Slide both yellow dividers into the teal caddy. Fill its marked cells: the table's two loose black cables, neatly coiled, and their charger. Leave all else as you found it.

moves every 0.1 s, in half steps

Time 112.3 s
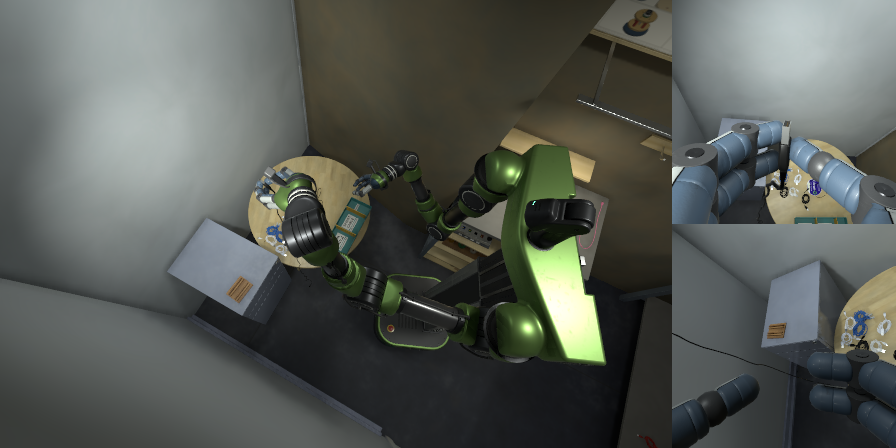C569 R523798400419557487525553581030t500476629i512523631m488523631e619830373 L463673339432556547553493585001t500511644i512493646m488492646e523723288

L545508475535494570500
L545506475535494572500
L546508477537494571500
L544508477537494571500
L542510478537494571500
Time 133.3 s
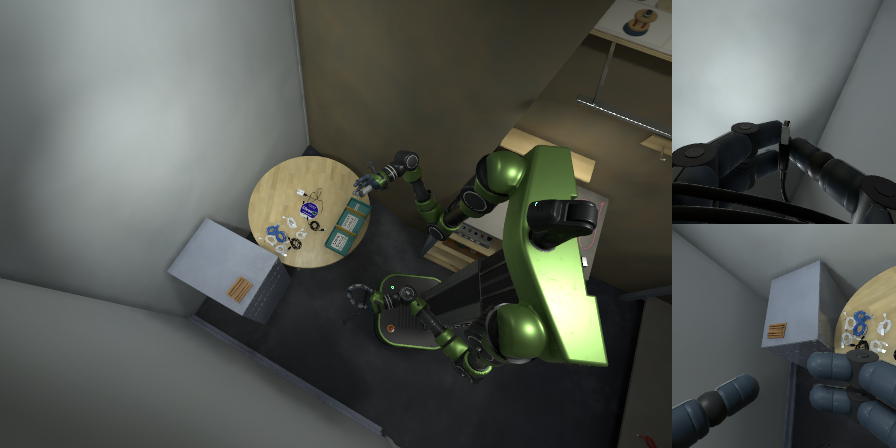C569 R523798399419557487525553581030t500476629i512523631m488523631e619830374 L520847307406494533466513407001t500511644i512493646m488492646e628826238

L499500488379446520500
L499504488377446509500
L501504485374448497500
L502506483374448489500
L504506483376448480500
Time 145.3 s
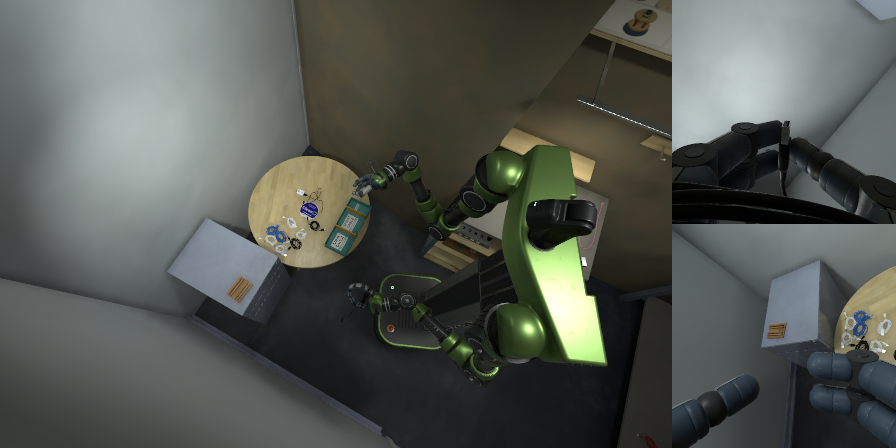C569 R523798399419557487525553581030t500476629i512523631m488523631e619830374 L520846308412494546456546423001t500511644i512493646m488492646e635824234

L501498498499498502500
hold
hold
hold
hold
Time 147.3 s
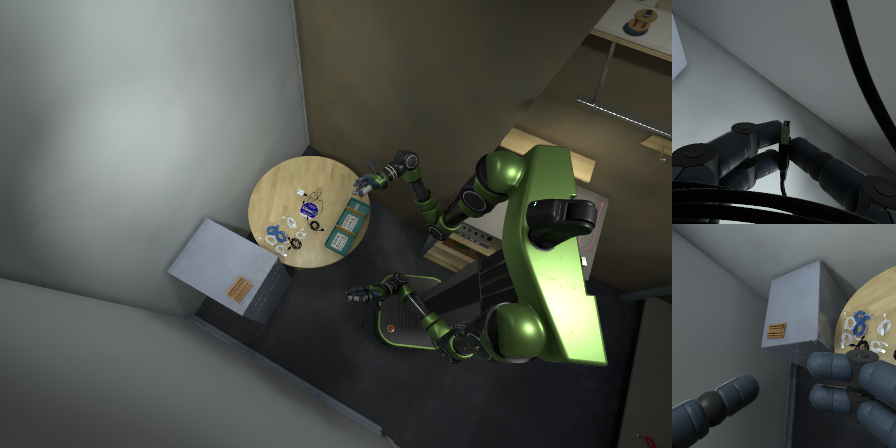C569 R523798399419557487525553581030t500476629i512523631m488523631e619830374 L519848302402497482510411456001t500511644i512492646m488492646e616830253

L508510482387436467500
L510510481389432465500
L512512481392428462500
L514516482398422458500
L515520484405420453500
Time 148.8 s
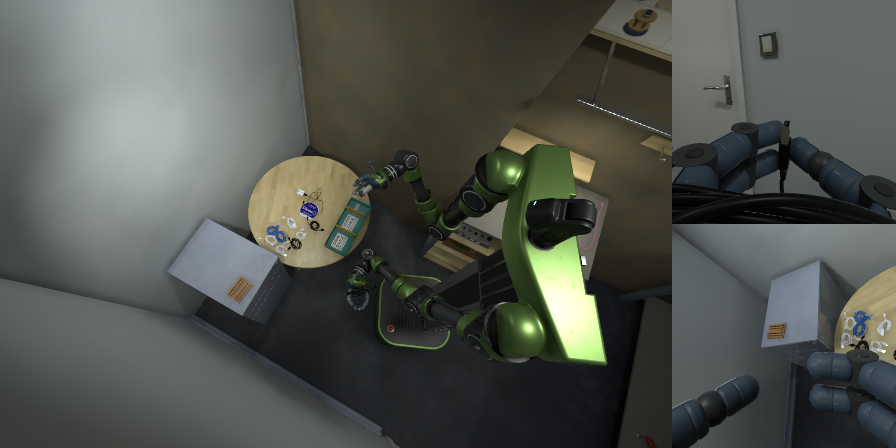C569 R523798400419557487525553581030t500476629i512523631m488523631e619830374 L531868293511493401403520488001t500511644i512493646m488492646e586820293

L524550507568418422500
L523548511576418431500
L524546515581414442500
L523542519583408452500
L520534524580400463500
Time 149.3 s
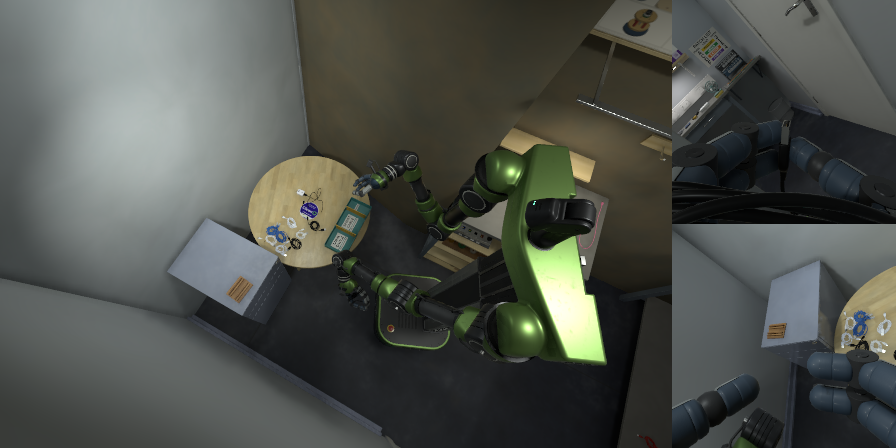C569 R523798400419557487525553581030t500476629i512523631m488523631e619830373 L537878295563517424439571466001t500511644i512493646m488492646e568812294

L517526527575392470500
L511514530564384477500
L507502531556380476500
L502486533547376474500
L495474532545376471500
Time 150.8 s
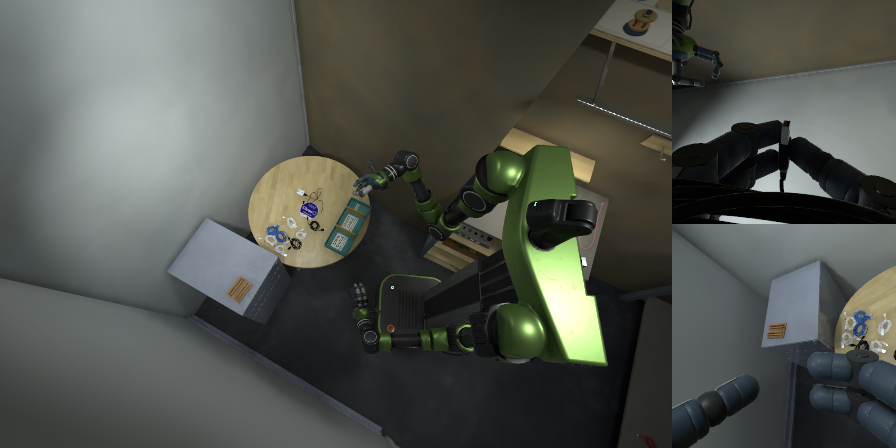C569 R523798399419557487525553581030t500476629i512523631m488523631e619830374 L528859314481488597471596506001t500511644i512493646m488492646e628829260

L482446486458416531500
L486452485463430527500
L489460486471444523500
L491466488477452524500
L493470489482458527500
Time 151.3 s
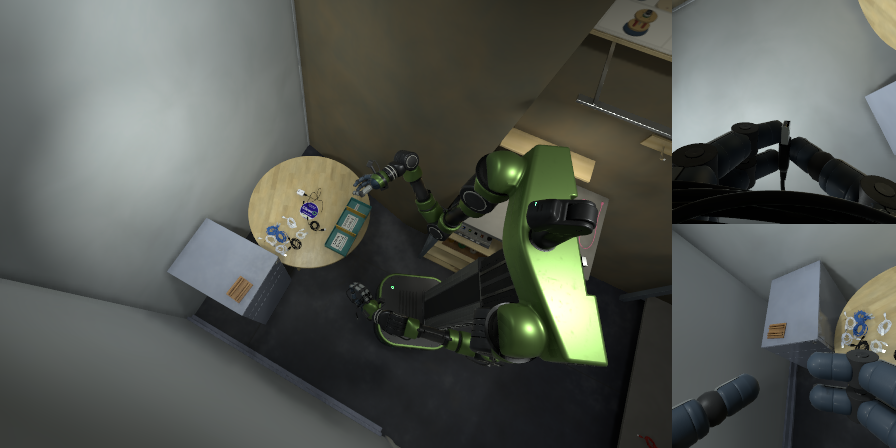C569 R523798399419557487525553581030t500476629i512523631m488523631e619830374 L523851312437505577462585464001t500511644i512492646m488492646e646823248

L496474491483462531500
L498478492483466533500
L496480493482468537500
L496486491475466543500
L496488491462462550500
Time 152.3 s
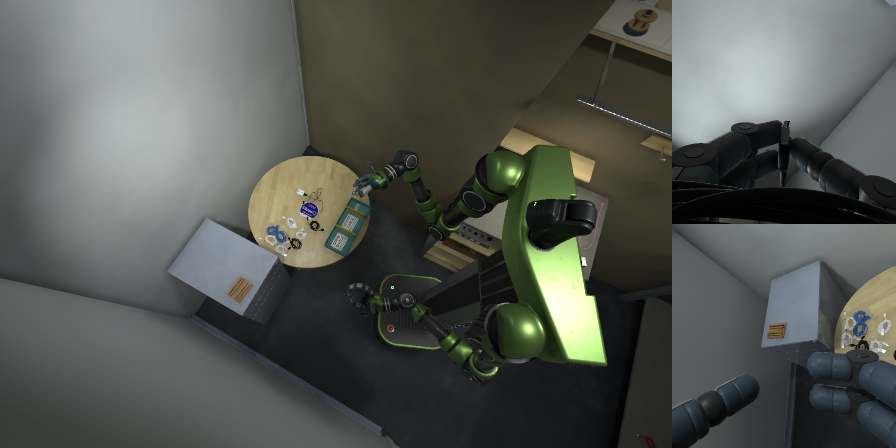C569 R523798399419557487525553581030t500476629i512523631m488523631e619830374 L521845308412488546454545423001t500511644i512492646m488492646e635824234

L502498500500498500500
hold
hold
hold
hold
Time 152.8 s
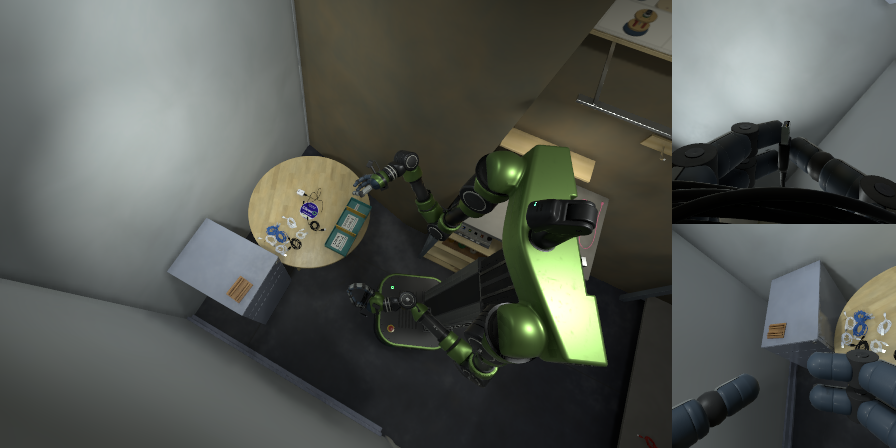C569 R523798399419557487525553581030t500476629i512523631m488523631e619830374 L521845308412488545455545423001t500511644i512492646m488492646e634824235

L497498495498500500500
L475496481492494502500
L448494463484486504500
L427492452478480503500
L418492448476478504500
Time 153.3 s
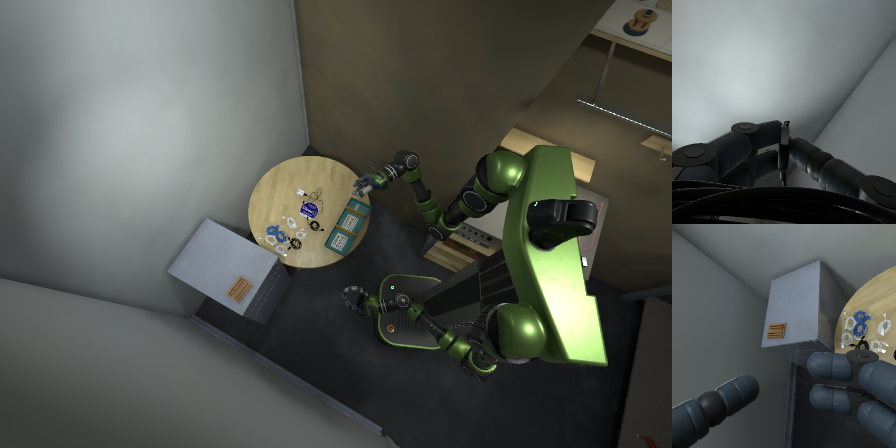C569 R523798399419557487525553581030t500476629i512523631m488523631e619830374 L514845304409490541459539418001t500511644i512492646m488492646e634825239

L415492446476478504500
L420492449478478503500
L444494462484484502500
L470496478
L494498491
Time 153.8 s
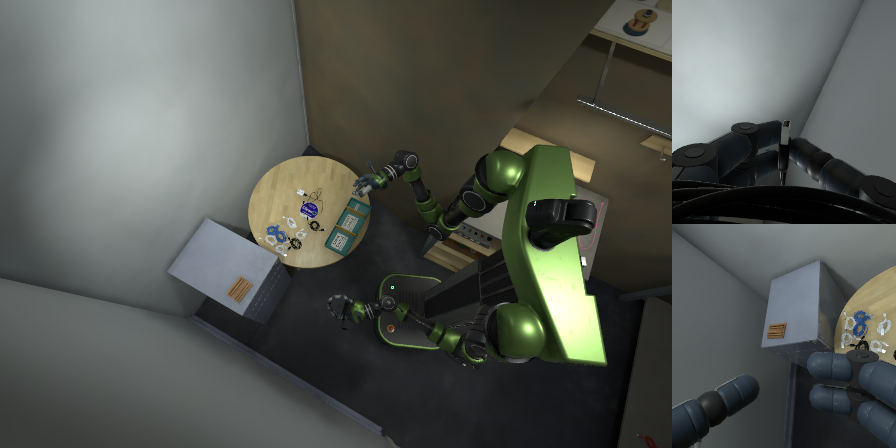C569 R522798399419557487525553581030t500476629i512523631m488523631e619830374 L499844295405493530469526409001t500511644i512492646m488492646e629828248

hold
hold
hold
hold
hold
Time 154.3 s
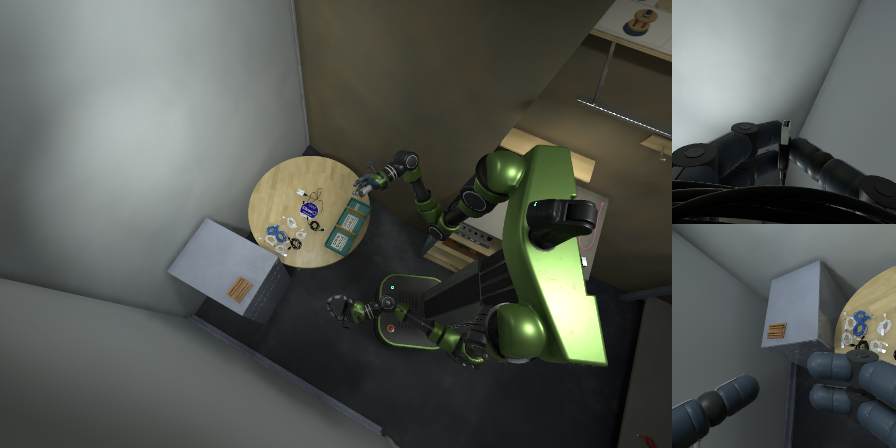C569 R523798399419557487525553581030t500476629i512523631m488523631e619830374 L499844294405493530469526408001t500511644i512492646m488492646e629828248

B501499500
B505495495
B514487484
B525477471
B535468461
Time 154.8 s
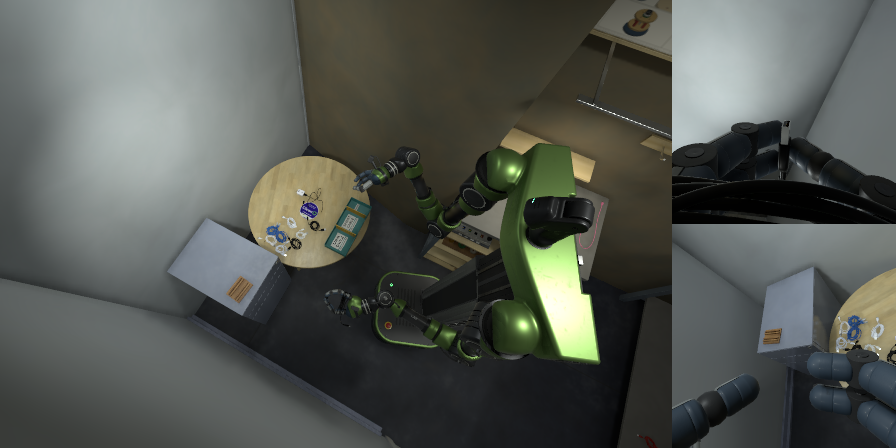C569 R523797407418557491528552581030t500476629i512523631m488523631e617830380 L495843303406492534465526410001t500511644i512492646m488492646e622828254

B542461453
B546457448
B546456448
B543459451
B537465457
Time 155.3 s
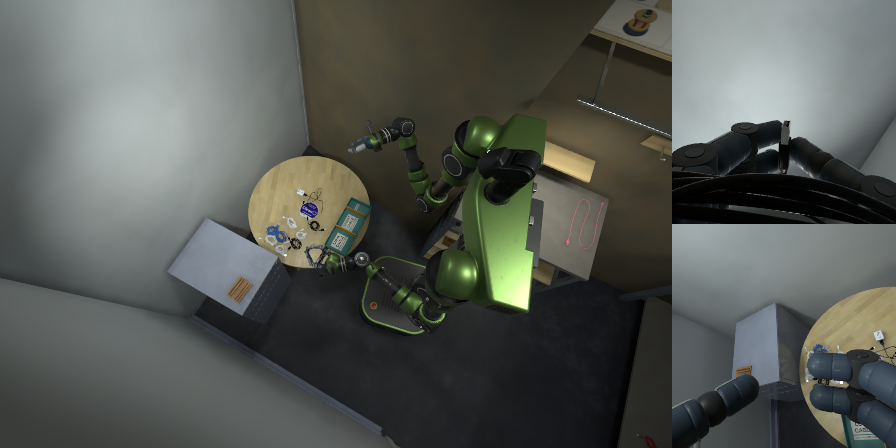C569 R520799453418558505542553574030t500476629i512523631m488523631e610830406 L474844356413494549451526417001t500511644i512492646m488492646e593828282

B529473466
B518483479
B508493491
hold
hold
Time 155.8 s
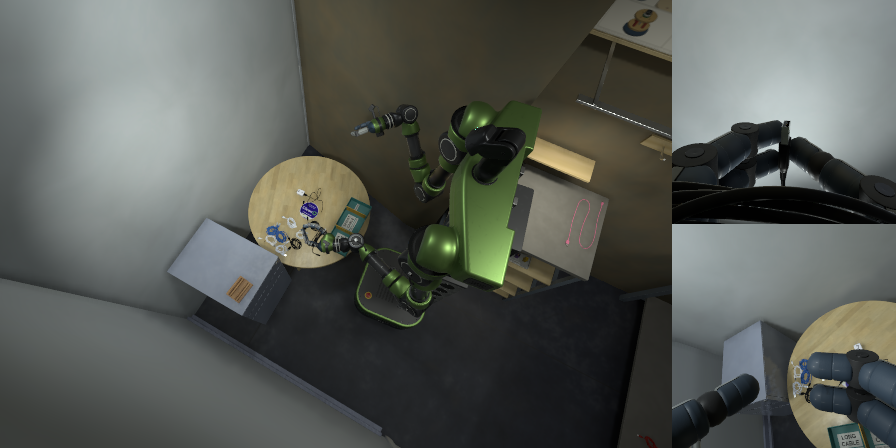C569 R524798469419557510546553571030t500476629i512523631m488523631e610830416 L471843375417493555445526421001t500511644i512492646m488492646e584828293

hold
hold
hold
hold
hold
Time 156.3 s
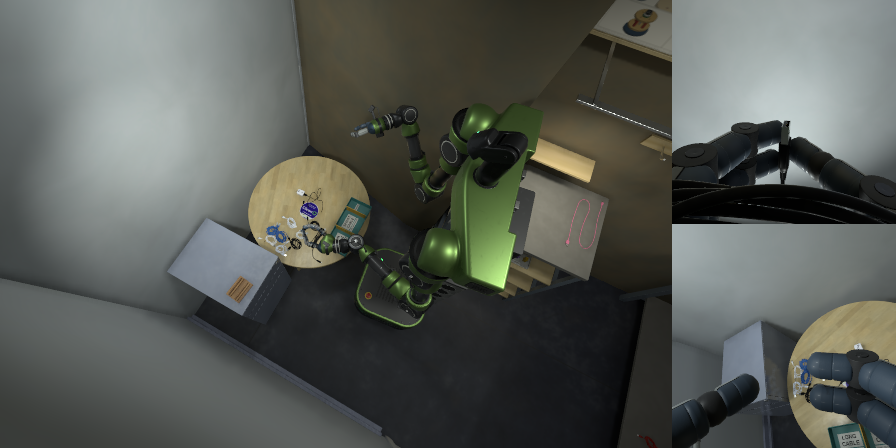C569 R524798469419557511547553571030t500476629i512523631m488523631e609830417 L471844375417493555445526421001t500511644i512492646m488492646e584828294

hold
hold
hold
hold
hold
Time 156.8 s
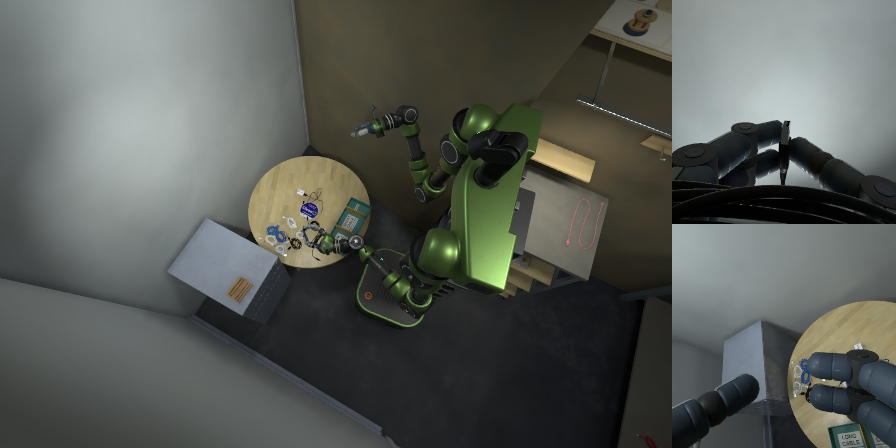C569 R524798468419557511546553571030t500476629i512523631m488523631e609830417 L471843374417493555445526421001t500511644i512492646m488492646e584828294

hold
L502500500
R503504497 L503504497
R503510497e500514500 L503510497e500512500
R503520497e500524500 L503520497e500524500
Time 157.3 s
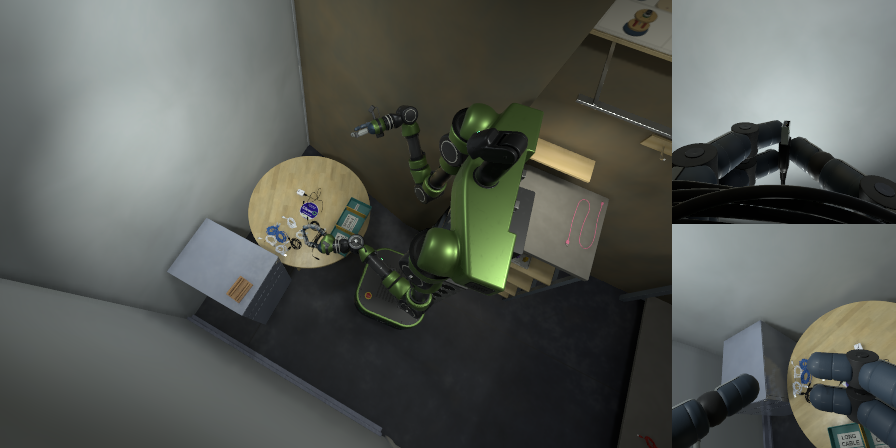C569 R524799468419557511546553571030t500476629i512523631m488523631e609830416 L471844374417493555445526421001t500511644i512492646m488492646e584828294

R501530498e499534502 L501530498e500534500
R502536500e499540502 L500538500e500540500
R502546500e500546500 L500546500e500546500
R501554498e501552498 L502552500e500552500
R501560498e503554495 L503560497e500554500
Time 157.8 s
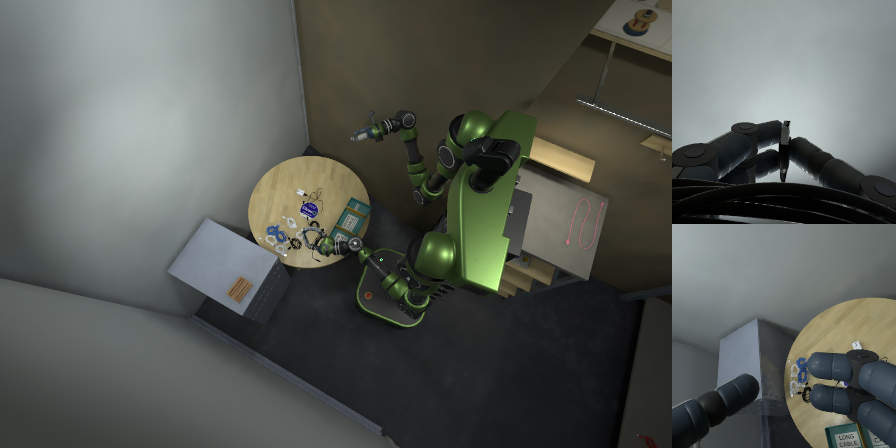C569 R524806469419557511546553571030t500476629i512523631m488523631e609839416 L471852374417493555445526421001t500511644i512492646m488492646e583837294

R501562498e503554493 L503562497e500554500
R503558497e503554495 L501560498e500554500
R503554497e501554498 L501554498e500554500
R501550498e500554500 L501552498e500554500
R502550500e499554502 L501550498e500554500
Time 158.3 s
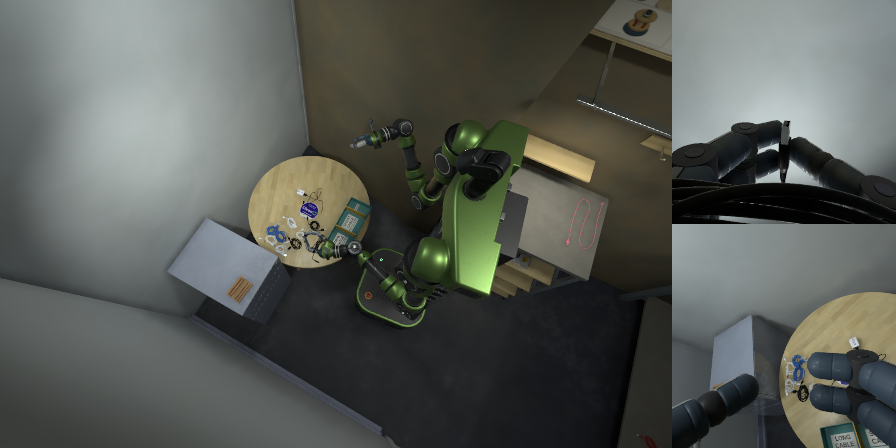C569 R524820468419557511547553571030t500476629i512523631m488523631e610850415 L471865374417493555445526421001t500511644i512492646m488492646e583848294

R502552500e499554502 L502552500e500554500
R504554499e500554500 L502554500e500554500
R503552497e500554500 L502552500e500554500
R501552498e500554500 L501554498e500554500
R501550498e500554502 L501550498e500554500
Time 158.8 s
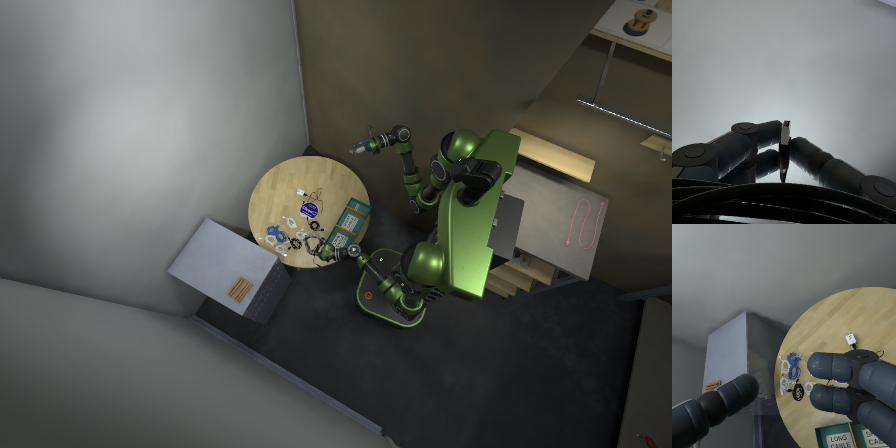C569 R524830468419557511546553571030t500476629i512523631m488523631e610862415 L471876374417493555445526421001t500511644i512492646m488492646e583860294

R501554498e500554500 L501554498e500554500
R501552498e500554500 L502552500e500554500
R502552500e500554500 L502552500e500554500
R502552500e500554500 L502552500e500554500
R504552499e500554500 L501552498e500554500
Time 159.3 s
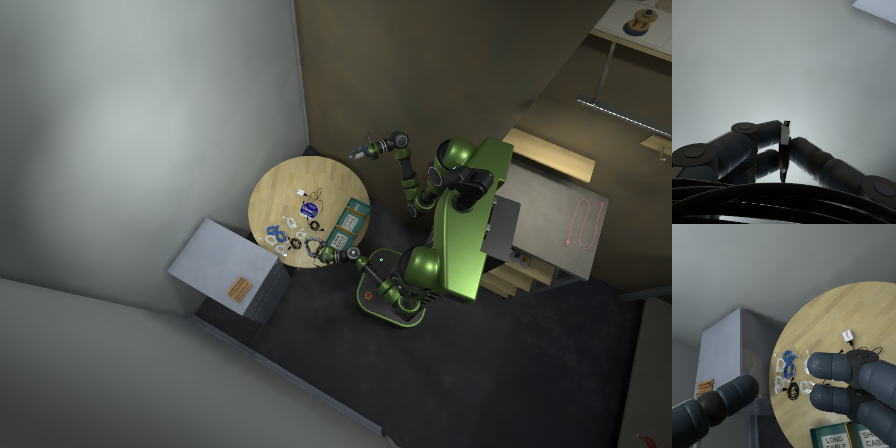C569 R524841468419557511546553571030t500476629i512523631m488523631e610873415 L471887374417493555445526421001t500511644i512492646m488492646e583871294

R503552497e500554500 L501552498e500554500
R501554498e500554500 L501554498e500554500
R501552498e500554500 L501552498e500554500
R501552498e500554500 L502552500e500554500
R501552498e500554500 L502552500e500554500
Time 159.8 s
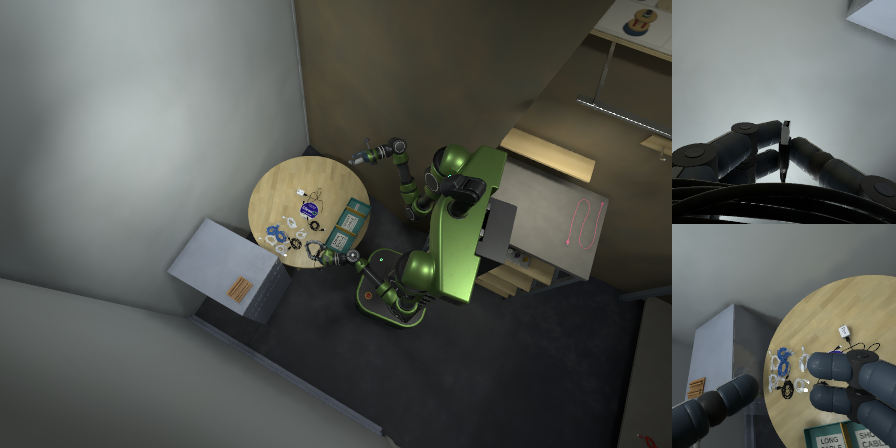C569 R524853468419557511546553571030t500476629i512523631m488523631e610884415 L471898374417493555445526421001t500511644i512492646m488492646e583882294

R502550500e500554500 L502552500e500554500
R502552500e500554500 L501554498e500554500
R502550500e499554502 L501550498e500554500
R501552498e500554500 L501552498e500554500
R501552498e500554500 L502550500e500554500
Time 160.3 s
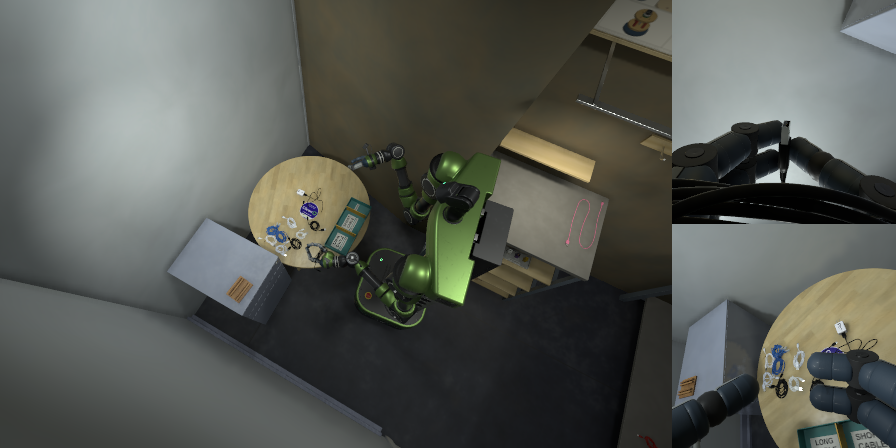C569 R524865468419557511546553571030t500476629i512523631m488523631e610896416 L471911374417493555445526421001t500511644i512492646m488492646e583894294

R503552497e500554500 L502552500e500554500
R504554499e500554500 L502554500e500554500
R502554500e500554500 L501554498e500554500
R502552500e500554500 L501554498e500554500
R501550498e500554500 L501550498e500554500
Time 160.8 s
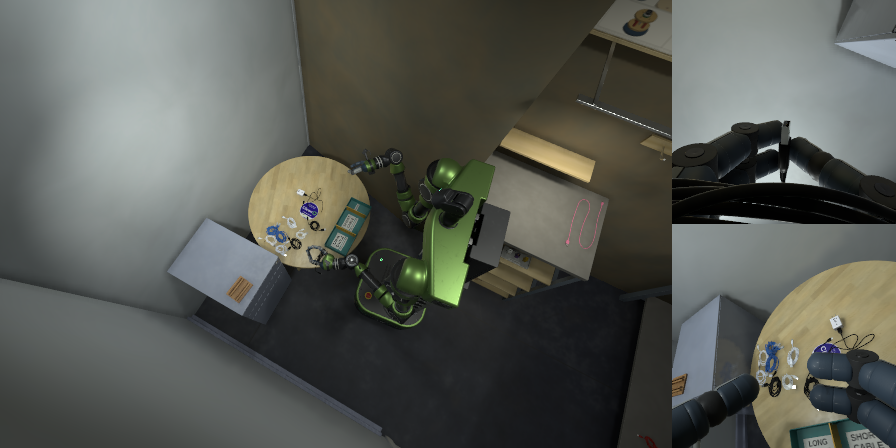C569 R524877468419557511546553571030t500476629i512523631m488523631e610907415 L471922374417493555445526421001t500511644i512492646m488492646e583905294

R501550498e500554502 L502550500e500554500
R501552498e500554500 L502552500e500554500
R502552500e500554500 L502554500e500554500
R502550500e499554502 L502550500e500554500
R502542500e496554507 L502542500e501554498
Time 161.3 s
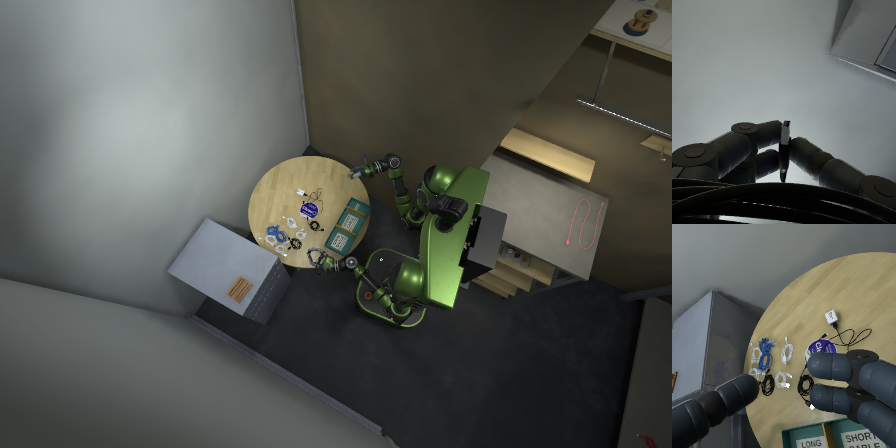C569 R524888468419557511546553571030t500476629i512523631m488523631e610918416 L471933374417493555445526421001t500511644i512492646m488492646e583916294

R501534498e496546509 L501532498e501546498
R501524498e497534505 L501524498e501534498
R501516498e499520502 L501514498e500520500
hold
hold
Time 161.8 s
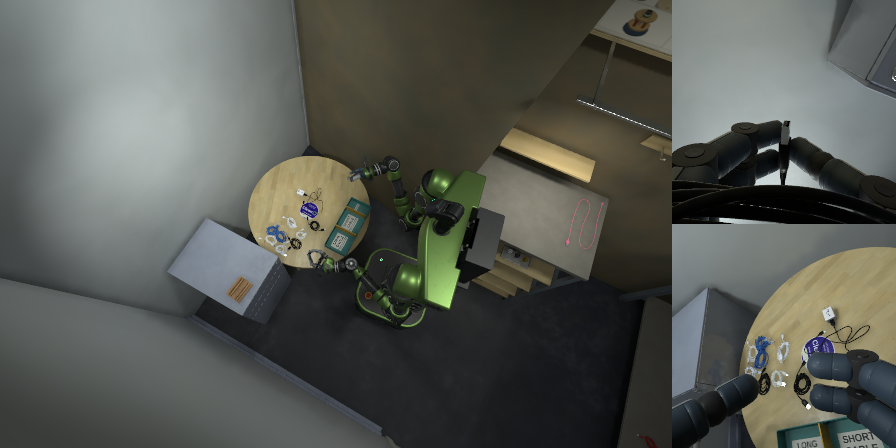C569 R524893468419557511546553571030t500476629i512523631m488523631e609925417 L471938374417493555445526421001t500511644i512492646m488492646e584923293

hold
L528510532500508500500
L555520567500518500500
L578526597500524500500
L584528603500528500500
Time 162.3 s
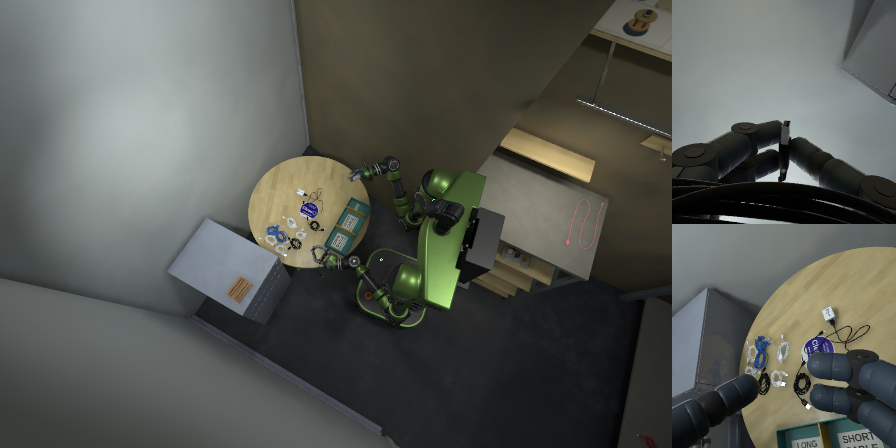C569 R524893468419557511547553571030t500476629i512523631m488523631e609925417 L476940381420493560441526424001t500511644i512492646m488492646e581923293

L586528603500528500500
L586528603500528500500
L586528603500528500500
L586528605500528500500
L586528603500528500500
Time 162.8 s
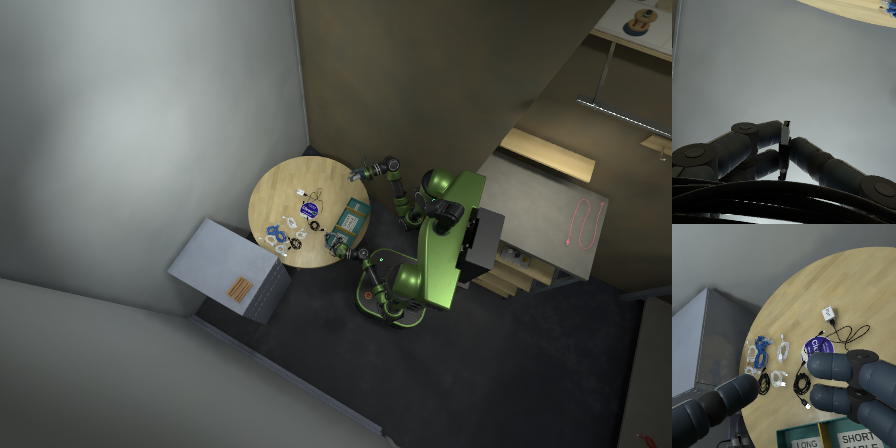C569 R524893468419557511547553571030t500476629i512523631m488523631e609925417 L496947405434493575426526438001t500511644i512492646m488492646e575924296

L586528603500528500500
L584528603500530500500
L581526598500528500500
L558518571500520500500
hold
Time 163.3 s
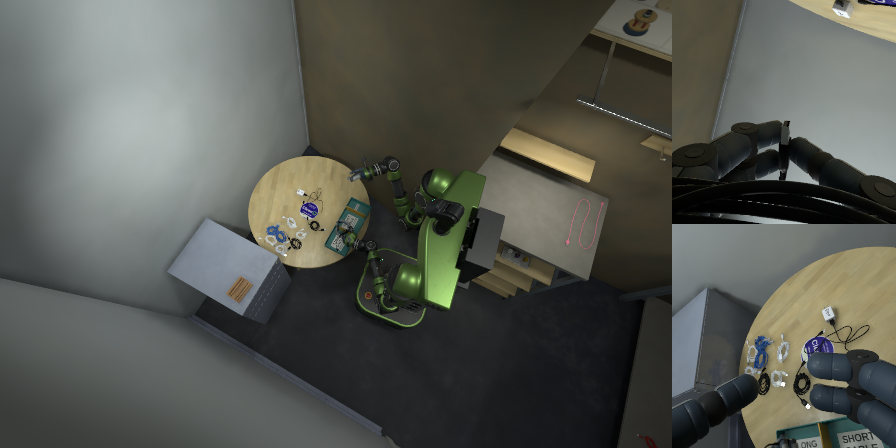C569 R524893468419557511547553571030t500476629i512523631m488523631e609925417 L513953426449492586416526453001t500511644i512492646m488492646e571925306

L511502510
R501498498
hold
hold
hold
